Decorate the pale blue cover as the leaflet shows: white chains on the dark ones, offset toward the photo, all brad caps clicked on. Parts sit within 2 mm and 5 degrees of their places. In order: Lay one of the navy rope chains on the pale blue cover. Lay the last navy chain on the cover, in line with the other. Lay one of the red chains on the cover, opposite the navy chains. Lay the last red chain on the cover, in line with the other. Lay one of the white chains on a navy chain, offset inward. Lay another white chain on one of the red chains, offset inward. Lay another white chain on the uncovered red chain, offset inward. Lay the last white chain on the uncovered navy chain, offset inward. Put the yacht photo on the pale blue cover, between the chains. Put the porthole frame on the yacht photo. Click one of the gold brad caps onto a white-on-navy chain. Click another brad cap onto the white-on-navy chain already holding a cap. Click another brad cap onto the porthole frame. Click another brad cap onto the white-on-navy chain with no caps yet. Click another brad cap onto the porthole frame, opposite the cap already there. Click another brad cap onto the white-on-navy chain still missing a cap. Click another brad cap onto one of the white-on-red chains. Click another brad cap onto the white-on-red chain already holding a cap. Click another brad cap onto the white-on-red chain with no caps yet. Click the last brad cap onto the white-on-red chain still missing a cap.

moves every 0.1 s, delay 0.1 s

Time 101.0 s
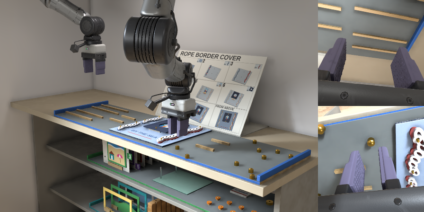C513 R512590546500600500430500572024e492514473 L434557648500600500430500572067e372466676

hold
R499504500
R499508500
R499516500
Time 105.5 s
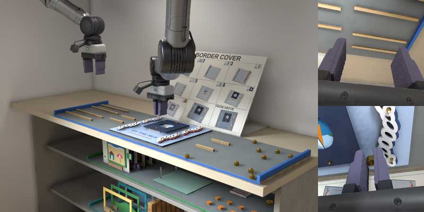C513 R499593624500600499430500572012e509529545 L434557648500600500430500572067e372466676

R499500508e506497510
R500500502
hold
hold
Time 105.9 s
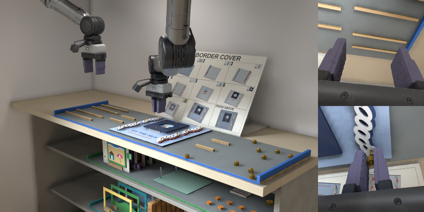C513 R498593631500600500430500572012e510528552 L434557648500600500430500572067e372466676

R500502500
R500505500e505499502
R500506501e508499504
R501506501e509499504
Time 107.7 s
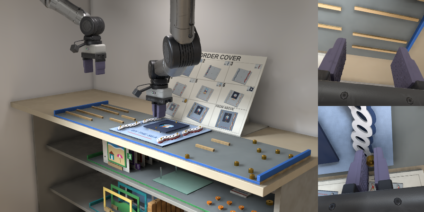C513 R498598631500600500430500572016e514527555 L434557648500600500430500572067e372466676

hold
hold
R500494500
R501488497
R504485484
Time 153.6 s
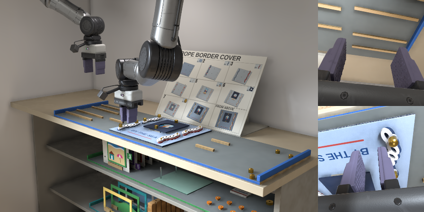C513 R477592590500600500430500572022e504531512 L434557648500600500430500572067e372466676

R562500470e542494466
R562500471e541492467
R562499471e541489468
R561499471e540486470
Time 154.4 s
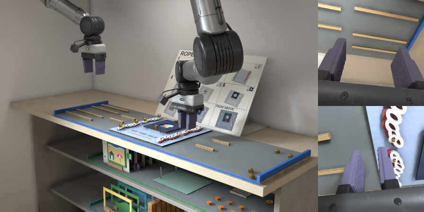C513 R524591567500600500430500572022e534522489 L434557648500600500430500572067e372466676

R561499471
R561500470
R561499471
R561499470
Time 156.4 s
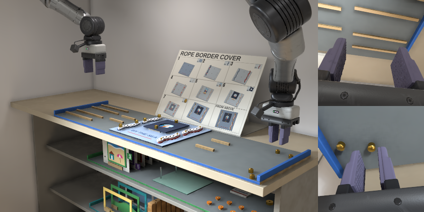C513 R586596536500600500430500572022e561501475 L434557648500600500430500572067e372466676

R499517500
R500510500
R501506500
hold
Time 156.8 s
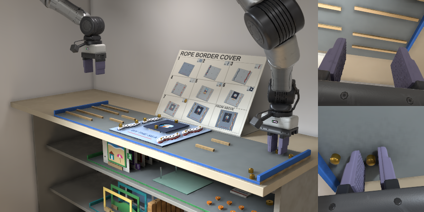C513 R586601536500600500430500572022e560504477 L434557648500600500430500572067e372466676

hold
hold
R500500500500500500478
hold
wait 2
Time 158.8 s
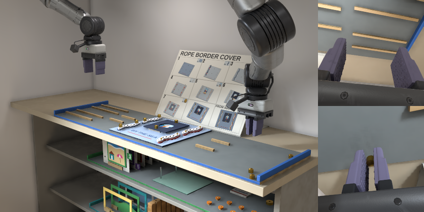C513 R569592554500600500431500572012e557508481 L434557648500600500430500572067e372466676

R458500546
R458500545
R458500545
R459500545
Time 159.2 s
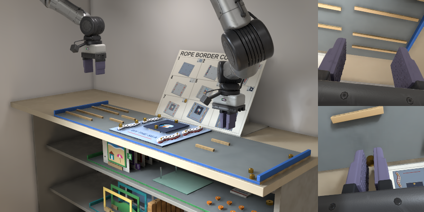C513 R552592573500600500430500572012e550518494 L434557648500600500430500572067e372466676

R460500544
R462501541
R473503530
R484505517
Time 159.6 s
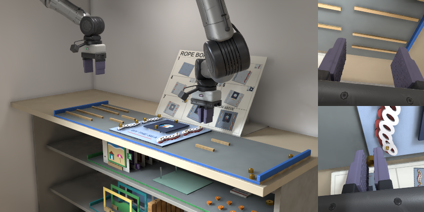C513 R537592591500600500430500572012e540526510 L434557648500600500430500572067e372466676

R494503506
R498501502
hold
hold
R500503500
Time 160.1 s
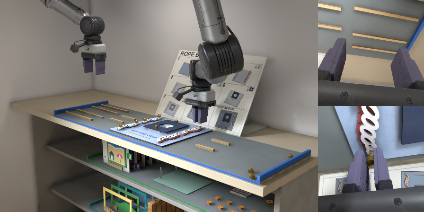C513 R534593594500600500430500572012e537528515 L434557648500600500430500572067e372466676

R500507500
R500508500
R501507500
R501506500
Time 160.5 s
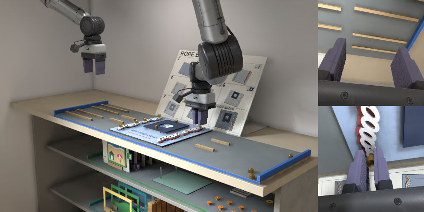C513 R534595594500600500430500572012e537528515 L434557648500600500430500572067e372466676

R500507500
R499507500
R500505500
R500504500
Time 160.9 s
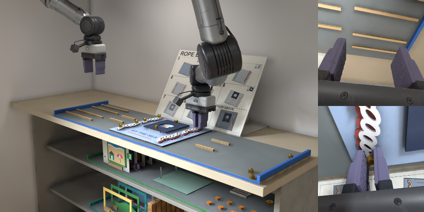C513 R534598594500600500430500572012e536528516 L434557648500600500430500572067e372466676

hold
hold
R500502500
R500501500500500500510
R500500500
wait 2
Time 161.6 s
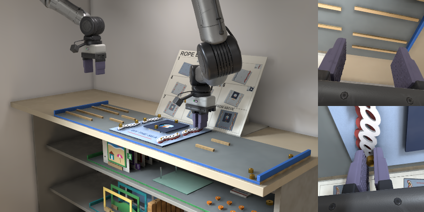C513 R534598594500600500430500572012e536528516 L434557648500600500430500572067e372466676

hold
hold
hold
hold
R500493499e505499498
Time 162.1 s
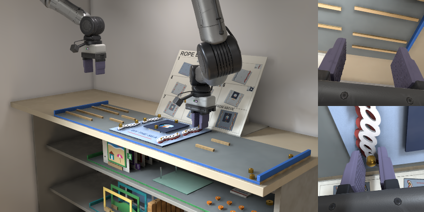C513 R534598594500600500430500572022e536528516 L434557648500600500430500572067e372466676

R501487496
R505485483
R509488466
R513492448
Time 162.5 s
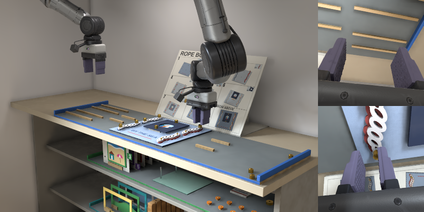C513 R535593590500600500430500572022e539527512 L434557648500600500430500572067e372466676

R516497438
R517499433
R517499433
R518499433e517464447
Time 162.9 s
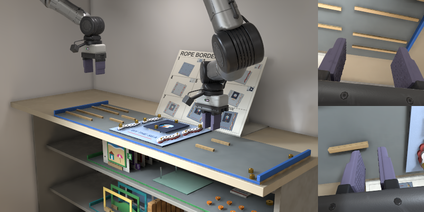C513 R541591564500600500430500572022e543520490 L434557648500600500430500572067e372466676

R518499434e518461451
R518499434e516458455
R517499434e515457459
R517499433e515454463
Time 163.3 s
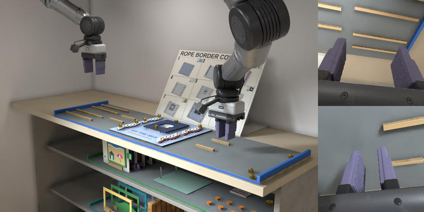C513 R548591537500600500430500572022e549504469 L434557648500600500430500572067e372466676

R517499433e516454469
R517499434
R516499439
R512499453
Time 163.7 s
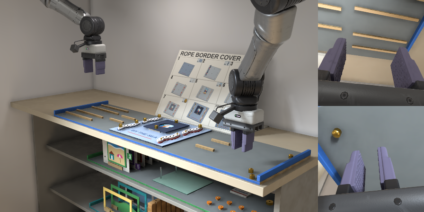C513 R555590510500600500430500572022e556486456 L434557648500600500430500572067e372466676

R507499471
R503500488
hold
R500500500
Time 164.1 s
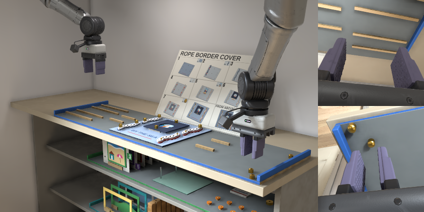C513 R557590499500600500430500572022e559477453 L434557648500600500430500572067e372466676

hold
R500501500
R500504500
R500509500
R499516500
R499522501
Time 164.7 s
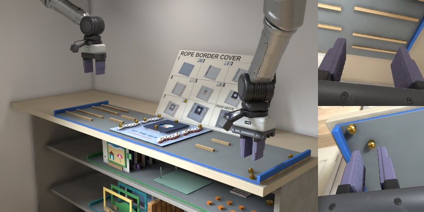C513 R557592499500600500430500572022e558478453 L434557648500600500430500572067e372466676

R500521501
R500516500
R500510499
R501506499
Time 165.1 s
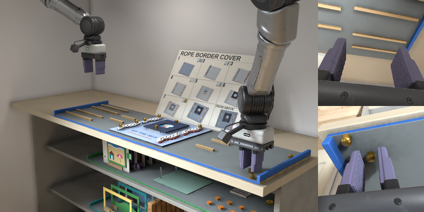C513 R557600499500600500431500572022e555485455 L434557648500600500430500572067e372466676

hold
R500501500
hold
R500500500500500500478
hold
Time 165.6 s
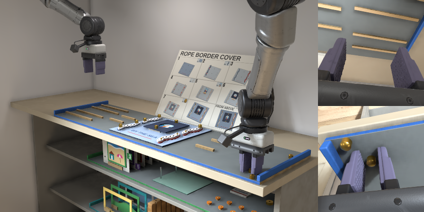C513 R557601499500600500430500572022e554486455 L434557648500600500430500572067e372466676

hold
hold
hold
hold
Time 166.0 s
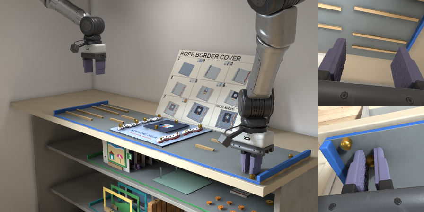C513 R557601499500600500430500572012e554486455 L434557648500600500430500572067e372466676

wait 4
R500494500
R499486501
R497478505
R494476513
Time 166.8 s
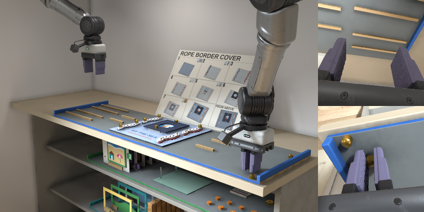C513 R557598499500600500430500572012e556482454 L434557648500600500430500572067e372466676

R486484531
R478493548
R472499559
R471500561
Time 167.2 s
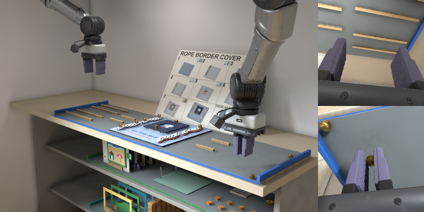C513 R552592511500600500430500572012e554486455 L434557648500600500430500572067e372466676

R471501562
R471501563e480544534
R471500563e480542538
R472500562e479540542
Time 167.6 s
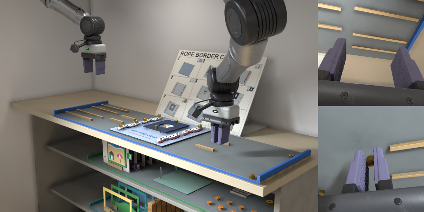C513 R540592536500600500430500572012e545504466 L434557648500600500430500572067e372466676

R470500561e477539545
R471500561e478535548
R472500560e478530551
R474500557e479525551
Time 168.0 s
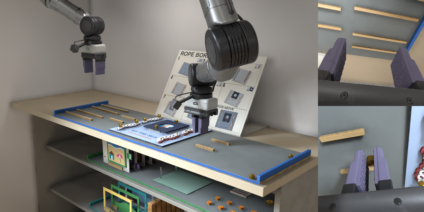C513 R528592565500600500430500572012e535522490 L434557648500600500430500572067e372466676

R479502543e484517540
R487505526
R495504511
hold
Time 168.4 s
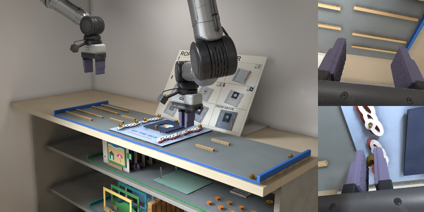C513 R521593580500600500430500572012e530527501 L434557648500600500430500572067e372466676

hold
hold
R500504500
R500507500
R500508500
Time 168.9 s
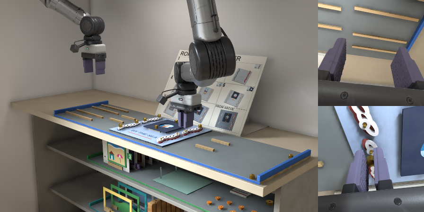C513 R520594581500600500430500572012e530527502 L434557648500600500430500572067e372466676

R501507500
R501506500
R500506500
R500506500
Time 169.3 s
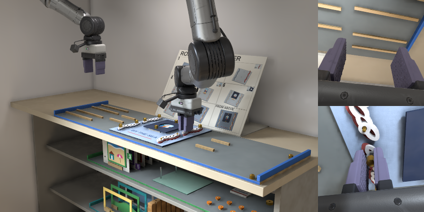C513 R521597581500600500430500572012e529528503 L434557648500600500430500572067e372466676

R500505500
R500504500
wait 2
R500503500
R500501500500500500510
hold
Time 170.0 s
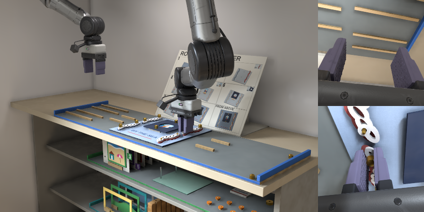C513 R521598581500600500430500572012e529528503 L434558648500600500430500572067e372466676

hold
hold
hold
hold
hold
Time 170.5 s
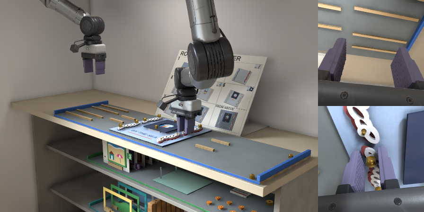C513 R520598581500600500430500572022e529528503 L434557648500600500430500572067e372466676

hold
R501493500
R503487498500499500500
R512485491500493500500
R523487482500485500500
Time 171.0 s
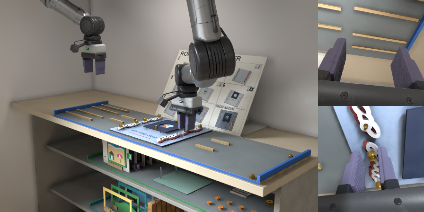C513 R521595580500600500430500571022e530527502 L434557648500600500430500572067e372466676

R538491472500477500500
R547496465500471500500
R552499461500468500500
R552499461500468500500
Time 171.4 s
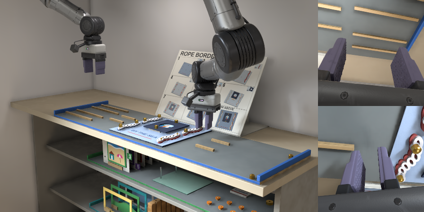C513 R537591568500600500410500543022e544520493 L434557648500600500430500572067e372466676

R552498461500468500500
R552498461499467500500
R553499461499467500500
R553499461500468500500
